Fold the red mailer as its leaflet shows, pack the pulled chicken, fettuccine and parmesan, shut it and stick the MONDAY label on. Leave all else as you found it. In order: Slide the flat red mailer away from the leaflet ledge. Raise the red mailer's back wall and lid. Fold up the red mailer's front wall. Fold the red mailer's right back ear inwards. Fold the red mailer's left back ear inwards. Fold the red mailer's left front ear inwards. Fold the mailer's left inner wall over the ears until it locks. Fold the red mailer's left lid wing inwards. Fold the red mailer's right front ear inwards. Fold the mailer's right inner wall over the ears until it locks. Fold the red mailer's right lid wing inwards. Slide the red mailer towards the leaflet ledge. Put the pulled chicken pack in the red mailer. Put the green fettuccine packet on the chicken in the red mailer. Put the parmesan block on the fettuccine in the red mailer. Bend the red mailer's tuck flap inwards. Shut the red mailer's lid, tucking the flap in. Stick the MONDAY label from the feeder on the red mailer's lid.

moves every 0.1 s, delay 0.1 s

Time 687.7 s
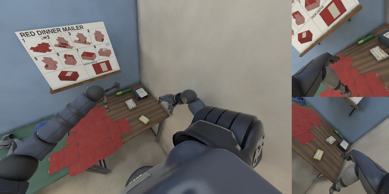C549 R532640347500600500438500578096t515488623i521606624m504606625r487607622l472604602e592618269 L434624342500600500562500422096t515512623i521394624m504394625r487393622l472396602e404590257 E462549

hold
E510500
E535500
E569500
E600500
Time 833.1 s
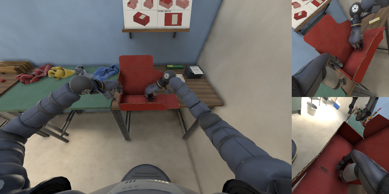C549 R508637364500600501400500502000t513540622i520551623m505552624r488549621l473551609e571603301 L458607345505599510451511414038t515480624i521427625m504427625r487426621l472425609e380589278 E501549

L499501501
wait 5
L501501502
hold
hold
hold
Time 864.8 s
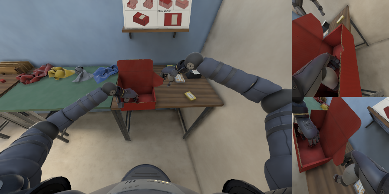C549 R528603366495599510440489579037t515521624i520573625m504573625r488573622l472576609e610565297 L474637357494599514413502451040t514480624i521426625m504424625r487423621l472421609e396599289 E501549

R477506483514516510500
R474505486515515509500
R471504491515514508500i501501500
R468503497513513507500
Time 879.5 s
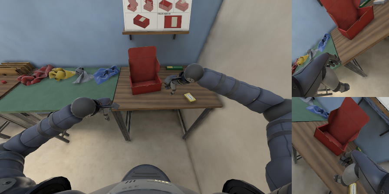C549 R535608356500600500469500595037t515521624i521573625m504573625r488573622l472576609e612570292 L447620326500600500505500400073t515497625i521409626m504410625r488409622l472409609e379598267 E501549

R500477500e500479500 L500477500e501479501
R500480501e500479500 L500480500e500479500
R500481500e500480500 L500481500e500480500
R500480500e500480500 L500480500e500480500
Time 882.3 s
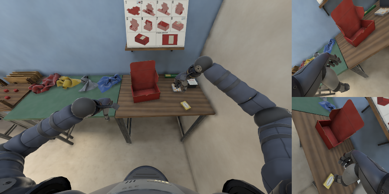C549 R559613365523597492443520579037t515521624i521573625m504573625r488573622l472576609e610581291 L447621326500600500505500400073t515497625i521409626m504410625r488409622l472409609e379598267 E501549

R536515503493483498500e497515495
R535516500493481499500e497515494
R534518497494480501500e498514494
R533520494495480503500e498515493
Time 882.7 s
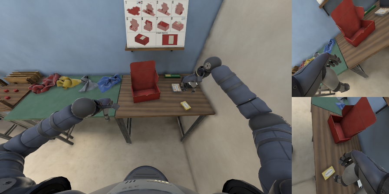C549 R574620366526596489424528559037t515521624i521573625m504573625r488573622l472576609e609587288 L447621326500600500505500400073t515497625i521409626m504410625r488409622l472409609e379598267 E501549

R532521492496480505500e498515492
R529522491497481507500e497514493
R526522490498482508500e497513493
R523522488500482508500e498512493
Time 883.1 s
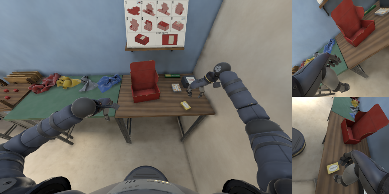C549 R588631361518598492407520531037t515521624i521573625m504573625r488573622l472576609e608593285 L447621326500600500505500400073t515497625i521409626m504410625r488409622l472409609e379598267 E501549

R520521488501484508500e498511493
R517519488502486509500e498510493
R514517489502488509500e498509494
R511515490502490507500e499507495
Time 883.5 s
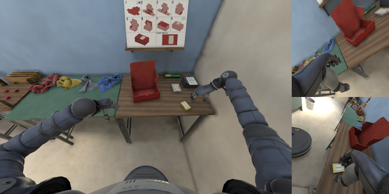C549 R594638357507600496401508514037t515521624i521573625m504573625r488573622l472576609e607598282 L447621326500600500505500400073t515497625i521409626m504410625r488409622l472409609e379598267 E501549

R508512492502492506500e499505496
R506509494502495505500e499504496
R504505496502497503500
R501502498501498501500
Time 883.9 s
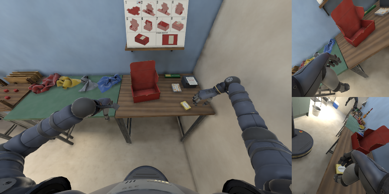C549 R596642354500600500400500506037t515521624i521573625m504573625r488573622l472576609e607600281 L447621326500600500505500400073t515497625i521409626m504410625r488409622l472409609e379598267 E501549

hold
R500500500
hold
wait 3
R500499498
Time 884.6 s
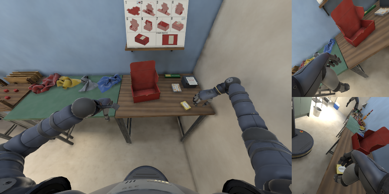C549 R596642354500600500400500505037t515521624i521573625m504573625r488573622l472576609e607599281 L447621326500600500505500400073t515497625i521409626m504410625r488409622l472409609e379598267 E501549

R501498498
hold
hold
hold
B503500500
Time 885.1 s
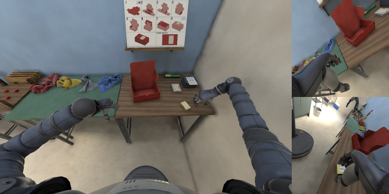C549 R596642354500600500400500505037t515521624i521573625m504573625r488573622l472576609e608600280 L447621326500600500505500400073t515497625i521409626m504410625r488409622l472409609e379598267 E501549

B511500502
B524500505
B537500508
B549500509
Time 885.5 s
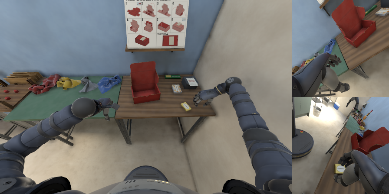C549 R596641355500600501400500505037t515521624i521573625m504573625r488573622l472576609e608600285 L447621327500600501505501400073t515497625i521409626m504410625r488409622l472409609e379598271 E501549

B557501511
B562501512
B564501512
B563501510
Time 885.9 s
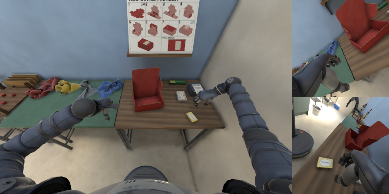C549 R596642354500600500400500505037t515521624i521573625m504573625r488573622l472576609e607599284 L447621326500600500505500400073t515497625i521409626m504410625r488409622l472409609e379598270 E501549

B558501510
B551500508
B541500506
B528500506
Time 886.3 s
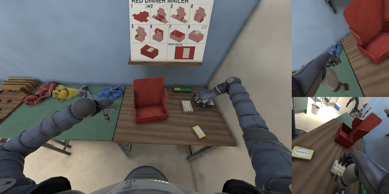C549 R597642353500600500400500505037t515521624i521573625m504573625r488573622l472576609e608599281 L447622326500600500505500400073t515497625i521409626m504410625r488409622l472409609e379598267 E501549

R500498496 B514500504
hold
hold
hold
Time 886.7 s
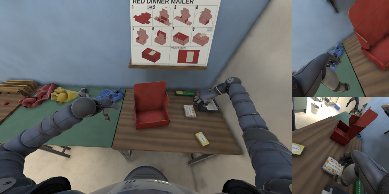C549 R596642354500600500400500505037t515521624i521573625m504573625r488573622l472576609e608600280 L447621326500600500505500400073t515497625i521409626m504410625r488409622l472409609e379598267 E501549

hold
hold
hold
hold
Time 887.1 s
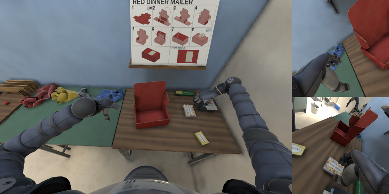C549 R596642353500600500400500505037t515521624i521573625m504573625r488573622l472576609e608600280 L447622326500600500505500400073t515497625i521409626m504410625r488409622l472409609e379598266 E501549

hold
hold
hold
R498501501t500494500i500505501m500506501r500506500l500505500
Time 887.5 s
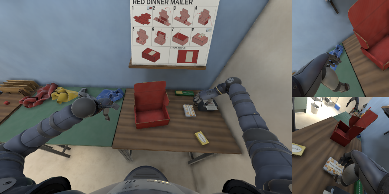C549 R596642354500600500400500505037t515521624i521573625m504573625r488573622l472576609e608600280 L447621326500600500505500400073t515497625i521409626m504410625r488409622l472409609e379598267 E501549

R497502501t500486500i500514501m500514501r500513500l500514500
R494503502t500479500i500521500m500520500r500520500l500519497
R492504503t500476500i500521500m500523500r500521500l500519493
R491505503t500482499i500517499m500518500r500515500l501510495
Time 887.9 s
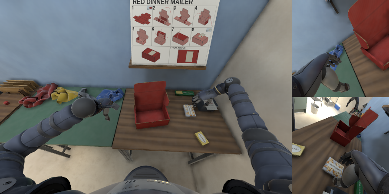C549 R594643355500600500400500505081t515499625i521596626m504594626r488594622l473594607e607600281 L447621326500600500505500400073t515497625i521409626m504410625r488409622l472409609e379598267 E501549

R491506503500501500500r500510499l500507497
R491506503m500504499r500506499l499506497
R492505503t500499500r500503500
R492506503
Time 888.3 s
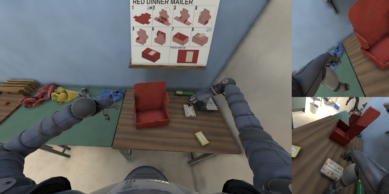C549 R591645356500600500400500506096t515490624i521603625m504605625r488605621l473601604e605602281 L447621326500600500505500400073t515497625i521409626m504410625r488409622l472409609e379598267 E501549

R493507503
R494509502
R495509502
R496511501
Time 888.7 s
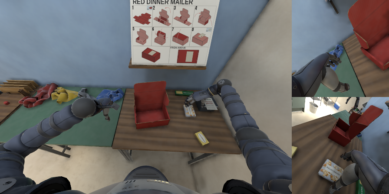C549 R588649357500600500400500506096t515489623i521603625m504605625r488605622l472602603e603603282 L447621326500600500505500400073t515497625i521409626m504410625r488409622l472409609e379598267 E501549

R497512500
R498513500
R499512500
R499512500
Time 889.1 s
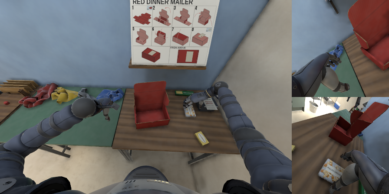C549 R587654357500600500400500506096t515489623i521603625m504605625r488605622l472602603e601604283 L447621326500600500505500400073t515497625i521409626m504410625r488409622l472409609e379598267 E501549

R499513500
R498515500
R499516500
R500517499
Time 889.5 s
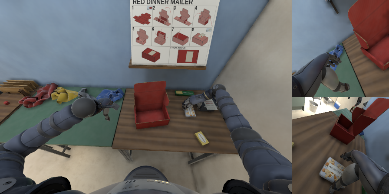C549 R586660357500600500400500506096t515489623i521603625m504605625r488605622l472602603e599605283 L447621326500600500505500400073t515497625i521409626m504410625r488409622l472409609e379598267 E501549

R500517500
R499514500
R499509500
R500505500
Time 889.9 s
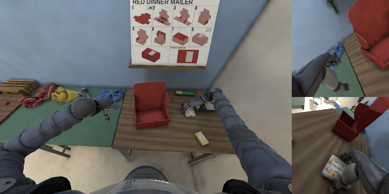C549 R586666357500600500400500506096t515489623i521603625m504605625r488605622l472602603e597606284 L447621326500600500505500400073t515497625i521409626m504410625r488409622l472409609e379598267 E501549

hold
hold
hold
Rt500506501i500496500m500494500r500496500l500496502
Ri500496500
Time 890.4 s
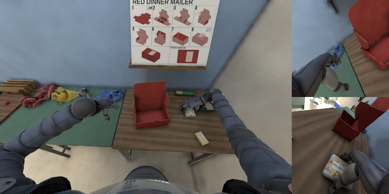C549 R586667357500600500400500506096t515490624i521603625m504605625r488605622l472602603e597606284 L447621326500600500505500400073t515497625i521409626m504410625r488409622l472409609e379598267 E501549

Rt500506501i500498500m500494501r500496500l500496502
Rm500494500r500496500l500495502
Rt500498500i500504498r500496500l500495502
Rt500497500i500508498m500495500r500496500l500495502
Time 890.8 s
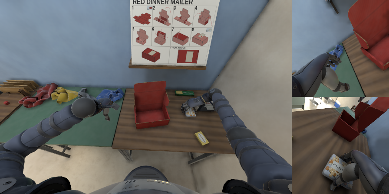C549 R586667357500600500400500506086t515495624i521596627m504596625r488599622l473593608e597606284 L447621326500600500505500400073t515497625i521409626m504410625r488409622l472409609e379598267 E501549

Rm500495500r500496500l499495501
Rm500495500r500496500
Rm500495500r500496500l500496500
Rm500495500r500495500l500503500
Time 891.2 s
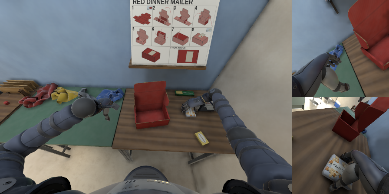C549 R586667357500600500400500506089t515492624i521603625m504590625r488594622l472586609e597606284 L447621326500600500505500400073t515497625i521409626m504410625r488409622l472409609e379598267 E501549

Rm500495500r500495500
Rm500495500r500495500
Rt500504501i500499501m500499500r500501500l500503499
Rt500510502i500495501m500499500r500502500
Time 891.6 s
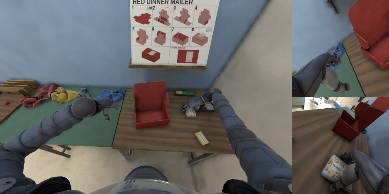C549 R586667357500600500400500506087t515492624i521603625m504585625r488588622l472590609e597606284 L447621326500600500505500400073t515497625i521409626m504410625r488409622l472409609e379598267 E501549

Rt500517502i500492502m500497499r500501500l500501500
Rt500515502i500493502
Rt499510501i500495501m500493499r500499500l500498501
Ri500496501m500489499
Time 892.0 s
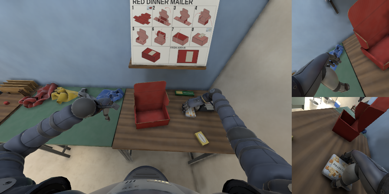C549 R586667357500600500400500506075t516502626i521595627m504588625r488589622l472591609e597606284 L447621326500600500505500400073t515497625i521409626m504410625r488409622l472409609e379598267 E501549

R500496500i500498500
R500490500
R500480500t499507501m501491499
R500469499r500499500
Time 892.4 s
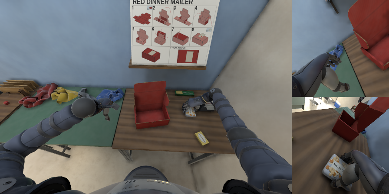C549 R586664357500600500400500506073t516501626i521592627m503587625r488589622l472590609e599606283 L447621326500600500505500400073t515497625i521409626m504410625r488409622l472409609e379598267 E501549

R497459499500501500500
R494452499
R490458496500506500500
R487472491500513500500
